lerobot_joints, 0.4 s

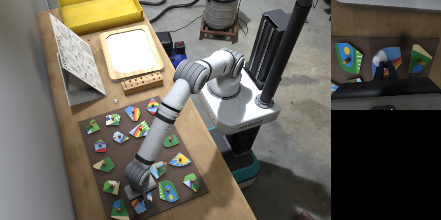R joints -35 53 75 0 52 -64, 598 378 905, 0 0 -100, 99 15 0, 12. Torso joints 543. Base. Camera 652 827 2078, -20 -56 -80, -94 34 -1
{"j1.pos": -35.0, "j2.pos": 52.6, "j3.pos": 75.2, "j4.pos": 0.1, "j5.pos": 51.9, "j6.pos": -64.0, "grip.pos": 11, "t1.pos": 542.5, "forward.pos": 0.0, "left.pos": 0.0, "turn_left.pos": 0.0}

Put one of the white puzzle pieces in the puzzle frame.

{"j1.pos": -33.9, "j2.pos": 46.3, "j3.pos": 77.1, "j4.pos": 0.1, "j5.pos": 56.2, "j6.pos": -57.0, "grip.pos": 0, "t1.pos": 542.6, "forward.pos": 0.0, "left.pos": 0.0, "turn_left.pos": 0.0}
